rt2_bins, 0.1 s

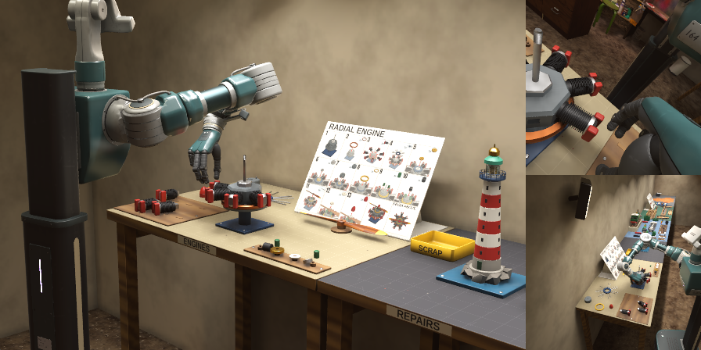R 427 -114 923, -1 -14 -99, -100 3 1, 44, tips 15 18 124, 23 79 126, 6 76 125, -10 40 66, -21 39 60. Base. Camera -1433 -1367 1433, 84 49 -22, 50 -87 0

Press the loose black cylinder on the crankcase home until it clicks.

0 134 144 131 130 128 151 141 128 125 128 128 128 128 128 129 128 128 128 128 128 128 128 128 128 128
